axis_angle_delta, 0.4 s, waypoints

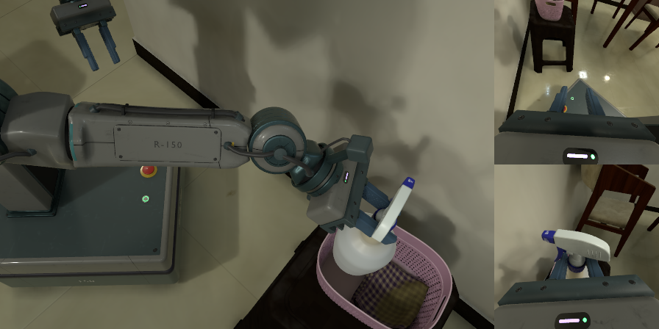R 656 -323 761, 77 -35 -53, -35 -93 10, 34. L 176 77 669, 34 -68 -65, -80 -57 17, 35. Camera 453 -541 1326, 1 49 -87, 100 -2 0

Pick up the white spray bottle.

right position: 0.0 0.1 -7.1; rotation: -0.19 0.18 -0.96 7.6; gripper: 0.0
left position: 0.0 0.0 0.0; rotation: -0.99 0.07 -0.08 0.1
